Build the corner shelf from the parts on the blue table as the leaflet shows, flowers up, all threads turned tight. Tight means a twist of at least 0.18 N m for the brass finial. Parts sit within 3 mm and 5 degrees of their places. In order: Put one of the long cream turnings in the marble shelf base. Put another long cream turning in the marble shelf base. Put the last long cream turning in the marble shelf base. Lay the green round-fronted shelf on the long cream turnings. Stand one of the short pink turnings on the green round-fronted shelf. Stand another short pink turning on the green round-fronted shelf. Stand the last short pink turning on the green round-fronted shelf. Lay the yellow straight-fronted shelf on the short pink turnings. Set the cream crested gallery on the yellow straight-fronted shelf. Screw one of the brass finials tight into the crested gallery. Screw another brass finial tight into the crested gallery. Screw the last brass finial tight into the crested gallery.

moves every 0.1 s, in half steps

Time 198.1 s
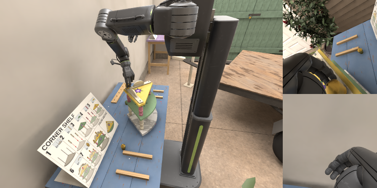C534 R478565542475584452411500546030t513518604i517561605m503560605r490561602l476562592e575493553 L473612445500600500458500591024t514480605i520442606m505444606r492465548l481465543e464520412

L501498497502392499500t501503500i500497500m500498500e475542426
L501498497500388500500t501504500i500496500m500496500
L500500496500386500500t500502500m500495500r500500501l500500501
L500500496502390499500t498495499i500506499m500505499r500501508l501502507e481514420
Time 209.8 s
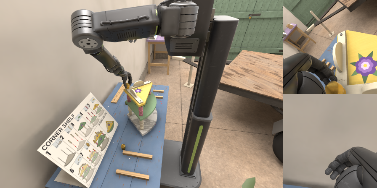C534 R478565541475584452411500546030t513518604i517561605m503560605r490561602l476562592e575493553 L473612445500600500453500412024t513481605i520446606m506444605r492466555l483467550e457519370

L501500497498570501500t500493499i499501499m500502500r500500497
L501500497500610500500t500493499i500503499m500502499l500500498e508574521
L501498497500632500500t499493499i500504499m499503499l500500498
L502498499501640497500t499493499i500505499m499504499r500500498e502534591
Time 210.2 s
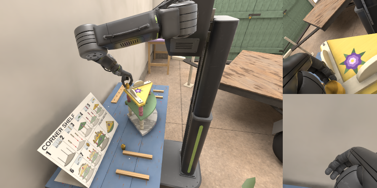C534 R478565541475584452411500546030t513518604i517561605m503560605r490561602l476562592e575492553 L473612444499600499415498447022t513479604i520445605m505444605r492466553l482467548e458529372

L502498499499642498500t499492498i499506499m500505499r500500498l501500498
L502498499499642498500t499490498r500500498e508504619
L504498500500642500500t499489497i499506498m500505498r500500498l501499498e512480626
L504498500498642501500r500500498e519460632
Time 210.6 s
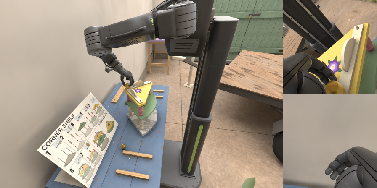C534 R478565541475584452411500546030t513518604i517561605m503560605r490561602l476562592e575493553 L473612444500600501404499527022t514479604i520446605m505445605r492466550l483467546e458530390

L503498501498642501500t499488497r500500498l500500498e526444629
L503498501496642501500t498488497m500504499r500499498l500500498e534438622
L503496501499642503500e536440604
Re496506501 L504496499496620501500
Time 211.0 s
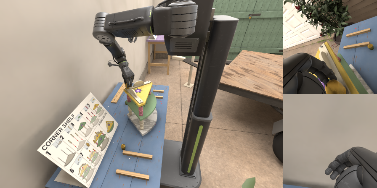C534 R478565541476584452411500546030t513518604i517561605m503560605r490561602l476562592e575492553 L473612445500600501454499589021t514478604i520444605m505445605r492466548l482467543e463521410

L502496499498582501500
L501498497498532501500t498495499i499504499m500502499
L501498497501484502500t500501500i500501500m500501500e500498500
L504498499501442502500i500499500m500499500
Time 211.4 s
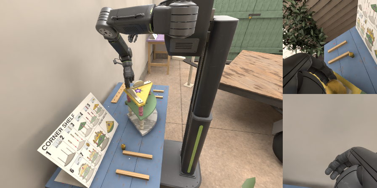C534 R478565541475584452411500546030t513518604i517561605m503560605r490561602l476562592e575492553 L473612444500600500482500598022t514479604i520444605m505445605r492465548l482467543e465518415

L504498499501408502500t500502500i500499500m500498500e482528456
L502498499500388500500t500502500i500498500m500498500e474550429
L499500496502378499500t501503500i500498500m500497500
L498500494502374499500t501502500i500498500
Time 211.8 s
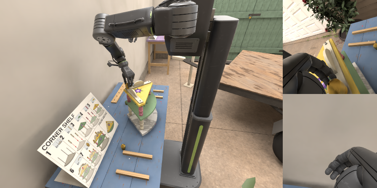C534 R478565542475584452411500546030t513518604i517561605m503560605r490561602l476562592e575492553 L473612445499600500437499578026t514481604i520441605m505443605r492465548l482467543e461524405

L500500494502372499500t500501500m500497500r500500502l500500502e477518408
L503498497501370497500t499500500r500499504l500501502e482518398
L501498497501370497500r500501505l500501505
L501498497502370499500t499500500m500499500r500501502
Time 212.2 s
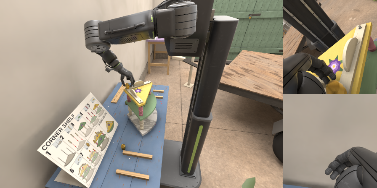C534 R478565541475584452411500546030t513518604i517561605m503560605r490561602l476562592e575493553 L473612445499600500400499504030t514482604i520440605m505439605r492465551l482467546e458527388

L500498496502372499500r499500502
L501498497502372499500i499499500r500500502l500500502e500478406
L501498497504372499500r500500502
L502498499504390500500t499495500i500505500m500505500r500501502
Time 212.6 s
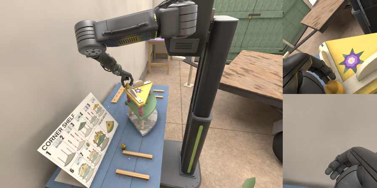C534 R478565541475584452411500546030t513518604i517561605m503560605r490561602l476562592e575492553 L473612444499600498425498434031t513482604i520439605m505439605r492466554l482468549e457524372

L504496499504424499500
L506496498504458499500i500505500m500505500r500500501
Lt500501500i500506500m500505500
Li500506500m500503500
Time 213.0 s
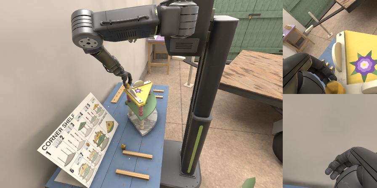C534 R478566541475584452411500546030t513518604i517561605m503560605r490561602l476562592e575493553 L473612445500600500452500412024t512480605i520445606m505444606r492466555l482468550e457518371

Li500506500m500500499
Lt501494499i499502499m500502499
Lt501489498i499503498m500504498r500500498l500499499
L501500497500506500500l501500498
